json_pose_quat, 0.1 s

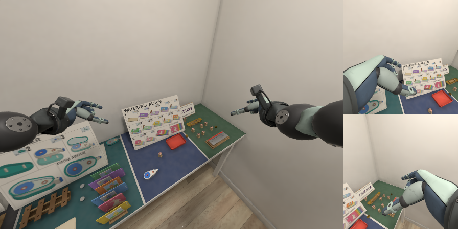R 494 -237 464, 65 40 -64, 61 -79 12, 61, tips 13 -11 103, 13 89 104, 5 37 63, -9 34 56. L 435 260 462, 53 -53 -66, -78 -62 -13, 46, tips 13 1 105, 13 -78 105, 5 -37 63, -9 -34 55. Base. Camera 138 4 707, 78 4 -63, 5 -100 0
{"right": {"position": [0.494, -0.237, 0.464], "rotation": [0.084, -0.850, -0.315, -0.414], "gripper": 0.061, "thumb": [0.013, -0.011, 0.103], "index": [0.013, 0.089, 0.104], "middle": [0.005, 0.037, 0.063], "ring": [-0.009, 0.034, 0.056]}, "left": {"position": [0.435, 0.260, 0.462], "rotation": [0.124, 0.810, -0.419, 0.391], "gripper": 0.046, "thumb": [0.013, 0.001, 0.105], "index": [0.013, -0.078, 0.105], "middle": [0.005, -0.037, 0.063], "ring": [-0.009, -0.034, 0.055]}, "base": [0.000, 0.000, 0.000]}

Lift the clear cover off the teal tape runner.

{"right": {"position": [0.494, -0.236, 0.464], "thumb": [0.013, -0.010, 0.103], "index": [0.014, 0.089, 0.104], "ring": [-0.009, 0.034, 0.055]}, "left": {"position": [0.456, 0.283, 0.424], "rotation": [0.077, 0.818, -0.423, 0.382], "gripper": 0.040, "thumb": [0.013, -0.004, 0.105], "index": [0.013, -0.073, 0.105], "ring": [-0.009, -0.033, 0.055]}}
